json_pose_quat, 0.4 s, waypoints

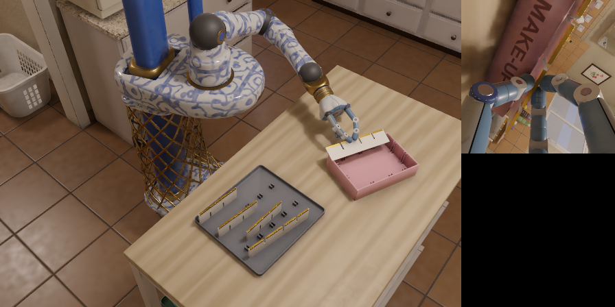R 558 -64 69, 72 -62 -31, 24 -21 95, 5, tips 0 -13 147, 9 5 146, -7 5 147. Base. Camera 641 -1093 1085, -29 61 -74, 91 40 -2
{"arm": {"position": [0.558, -0.064, 0.069], "rotation": [0.532, 0.737, 0.337, 0.244], "gripper": 0.005, "thumb": [0.000, -0.013, 0.147], "index": [0.009, 0.005, 0.146], "middle": [-0.007, 0.005, 0.147]}, "base": [0.000, 0.000, 0.000]}

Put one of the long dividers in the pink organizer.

{"arm": {"gripper": 0.004, "thumb": [0.000, 0.004, 0.137], "index": [-0.010, -0.006, 0.133], "middle": [0.012, -0.007, 0.133]}}
